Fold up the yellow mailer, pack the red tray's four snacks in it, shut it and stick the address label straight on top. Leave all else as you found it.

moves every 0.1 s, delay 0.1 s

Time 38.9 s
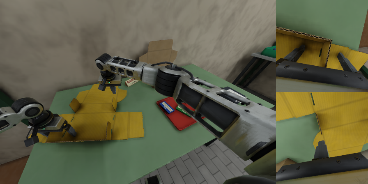C542 R463600359500598520400500497000e524544309 L405619301500600501400500496110e373552236 E488541

R498520500
R498508500
hold
R499502501500500500500
hold
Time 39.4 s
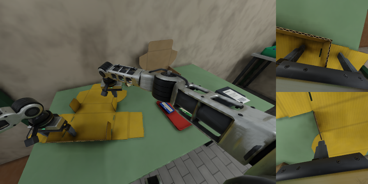C542 R463608359500598521400500497000e522548308 L405619301500600501400500496110e373552236 E488541

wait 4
R498503501
hold
hold
hold
R499498494
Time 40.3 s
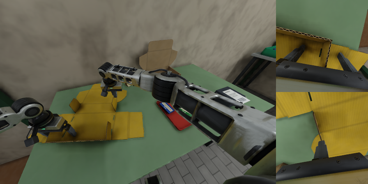C542 R463608359500598521400500497000e522548308 L405619301500600501400500496110e373552236 E488541

R500494487
R501489485
R500486484
R499487480e512493506
R499489478
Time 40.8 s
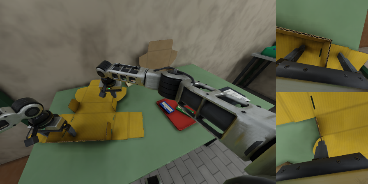C542 R463603353499598522400500497000e528547310 L404619301500600501400500496110e373552236 E488541

R499494474
R499498472
R500502471
R500505471
R500509471
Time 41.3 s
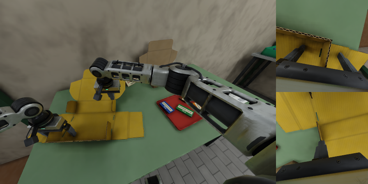C542 R463596341499597523400500497000e534545313 L404619301500600501400500496110e373552236 E488541

R500512473
R500515475
R500516478e502506499
R500517482
R500515485 L500516499
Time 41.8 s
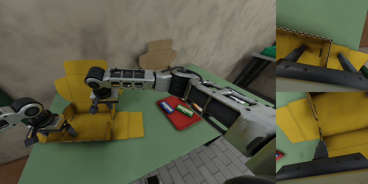C542 R464599326499598521400500497000e536548313 L404619301500600501400500496110e373552237 E488541

R500512491 L500508499
L500501500500500500500
L500499505507500500500
L500498512514500500500
L499498517518500501500
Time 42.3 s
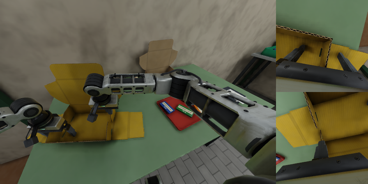C542 R464601321499598521400500497000e537549312 L405619301500600505400500496110e373551235 E488541

L499500520519500501500
L499503528518500500500
L498507533515500500500
L498512524509500500500
L499515510
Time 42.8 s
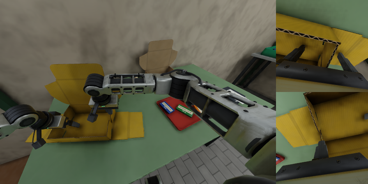C542 R464601321499598521400500497000e536550312 L405618314499593537400501497110e373552231 E488541

hold
L499514504501501500500
hold
hold
R499507501
R499508500 L500514504
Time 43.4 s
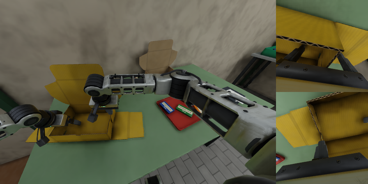C542 R464602322499598521400500497000e536550313 L404618316498592539400500496109e373553232 E488541

hold
hold
hold
L500514504502501500460
L500514504502501500460
L499515503501500500460
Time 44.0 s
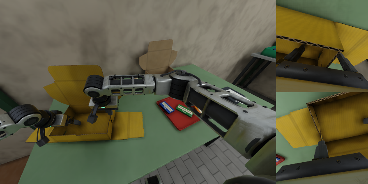C542 R464602321499598521400500497000e536550312 L404618316499592540400500496086e373553232 E488541

L501515501500500500460
L500515501500500500460
L498515500500500500460
L498515500500500500461
hold
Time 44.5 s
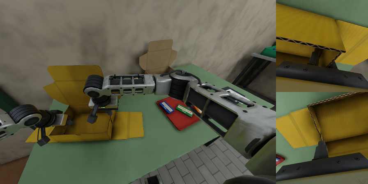C542 R464602321499598521400500497000e536550312 L404618317499592540400500497003e373553232 E488541

hold
hold
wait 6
R505500501
R515489496498500499500
R526484492496500500500
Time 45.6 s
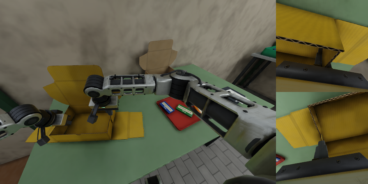C542 R465602321499598521400500497000e537550312 L404618317499592540400500497003e373553232 E488541

R537492491495500500500
R545504493495500499500
R546510495494500499500e545506499
R545516499494500499500e546505496 Le500500502
R543522502494500499500
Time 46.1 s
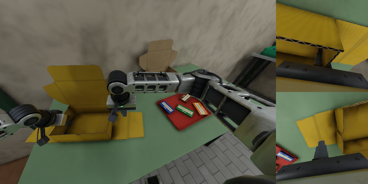C542 R488600316499599512400500497000e563551313 L404618317499592540400500497003e373552232 E488541

R541524504494500499500
R540523504494500499500
R536521504495500499500
R528517504496500500500
R518511503497500500500
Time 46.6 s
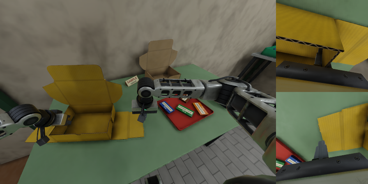C542 R509611317500600503400500497000e580555307 L404618317499592540400500497003e373552233 E488541

R507505502
hold
R499501501
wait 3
R499500501
hold
hold
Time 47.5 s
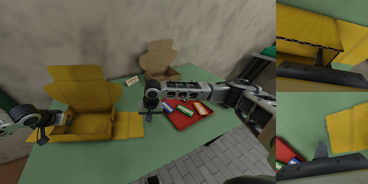C542 R514613318500600500400500497000e584555305 L404618317499592540400500497003e373552233 E488541

hold
R498509501500500500514
R496517501
R496518500
R495513500
R492508501
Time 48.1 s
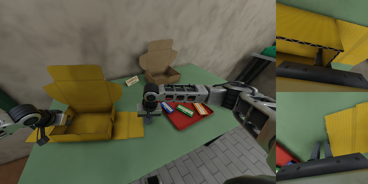C542 R513618317500600500400500497014e583558305 L404618317499592540400500497003e373552233 E488541

R490501501
R489491501
R492481501e495489506
R488474501
R483473500
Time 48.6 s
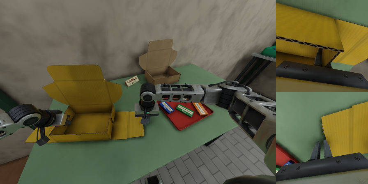C542 R510616317501600500400501497012e580557307 L404618317499592540400500497003e372552233 E488541

R478475500500500501500
R477479500
R482489500
hold
hold
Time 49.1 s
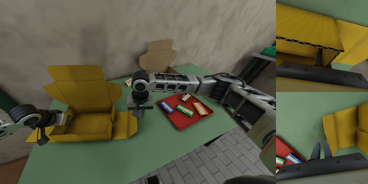C542 R502604317501600500400501497013e573552311 L404618317499592540400500497003e373552233 E488541

R496503501
R498503501500500501540
R504503501500500501540
R508504501499499500537
R500501501
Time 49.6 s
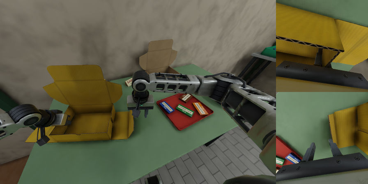C542 R503604317500600500400500497052e574552310 L404618317499592540400500497003e373552233 E488541

R489501500500500501500
R485505500500500504500
R488511501499500507500
R491519501499500510500
R491522501500500513500
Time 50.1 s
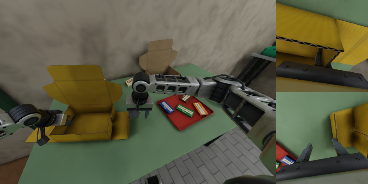C542 R500606317494600500400494496067e574554310 L404618317499592540400500497003e373552233 E488541

R488509500504501514500
R485496500508502513500
R477483500510503514500
R470480499510504515500e498501500
R466485499510504515500
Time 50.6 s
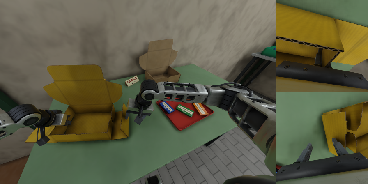C542 R492607317469594510405469497067e581559305 L404618317499592540400500497003e373552233 E488541

R464490499510504514500
R464494499510505510500
R466496499511506504500
R469497499510505497500
R473498499508504491500
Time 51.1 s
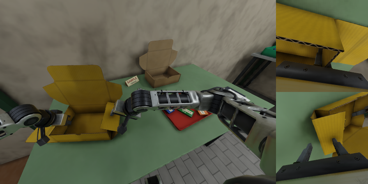C542 R474601316452581533413450497068e571565307 L404618317499592540400500497003e373552233 E488541

R477499500506503486500e450489510
R481499501503501485500
R489500501501500490500
hold
hold
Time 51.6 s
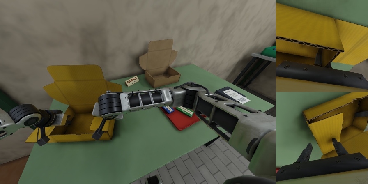C542 R463599316471585543405469497068e548561311 L404618317499592540400500497003e373552233 E488541

R499501501
R499501501500500499460
R500502501500500498460
R501503502500500496460
R501503502500500494500
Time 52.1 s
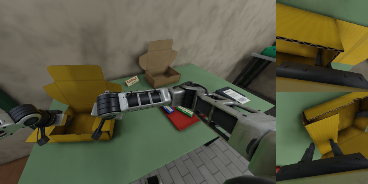C542 R463599316472586543405470497036e547561311 L404618317499592540400500497003e373552233 E488541

R501504503500500492500
R500512507501500488500
R499521511503500485500
R500528515503501485500
R502528515503501487500
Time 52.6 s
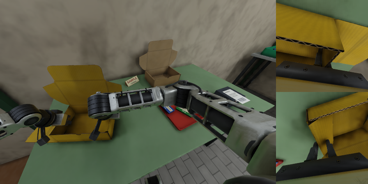C542 R463603317488589545401488496027e540559310 L404618317499592540400500497003e373552233 E488541

R504524513502500492500
R506521511
R507517510
hold
hold
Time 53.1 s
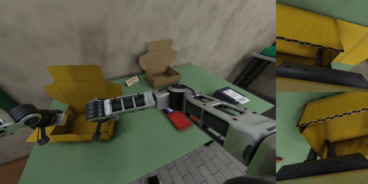C542 R464612321496588547400498495028e536561309 L404618317499592540400500497003e373552233 E488541

hold
hold
R504508505500502498481
hold
hold
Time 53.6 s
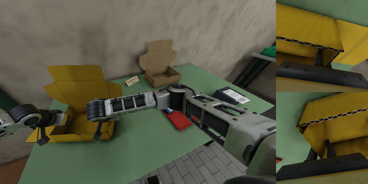C542 R464612321496588547400498495020e537561309 L404618317499592540400500497003e373552233 E488541

hold
hold
hold
R503506505
R503507505
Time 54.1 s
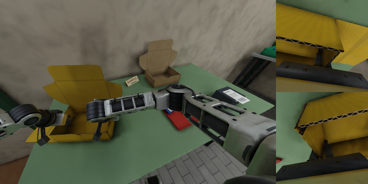C542 R464613321498588547400500496016e536561309 L404618317499592540400500497003e373552233 E488541

R503510505e502499501
R502513505e502501500
R502517505
R502521505500501499492
R502526505
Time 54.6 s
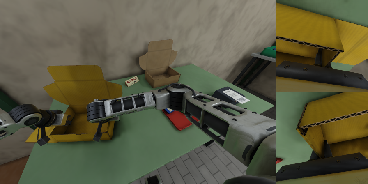C542 R464613322498588547400500496013e536561309 L404618318499592540400500497003e373552233 E488541

R501531505499500499504
R501533505
R498503503499500500500 L498504503
R498503503499500500500
hold
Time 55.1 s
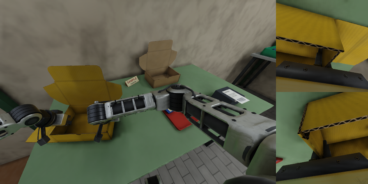C542 R465613322498587549400500496009e536561309 L404618317499592540400500497003e373552233 E488541

hold
hold
R499507500
R499512500499500500500
R499517500
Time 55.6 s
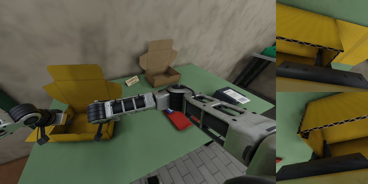C542 R465613322498587549400500496010e537561308 L404618317499592540400500496003e373552233 E488541

R500521500
R499521499
R499520499
hold
hold
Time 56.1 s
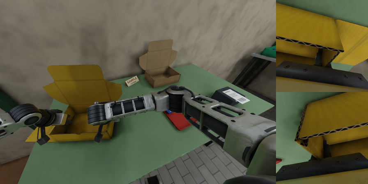C542 R464615322498587550400500497010e536562308 L404618318499592540400500496003e373552233 E488541

R499519500
hold
hold
R500519500499499500490
hold
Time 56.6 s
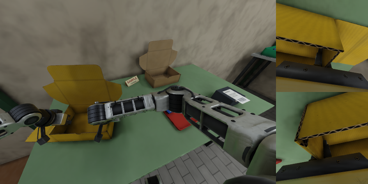C542 R464615322498587549400500497010e536562308 L404618318499592540400500497003e373552233 E488541

hold
hold
R500519500
hold
R501520500
hold
R501521500
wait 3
R499501502500500500500
hold
hold
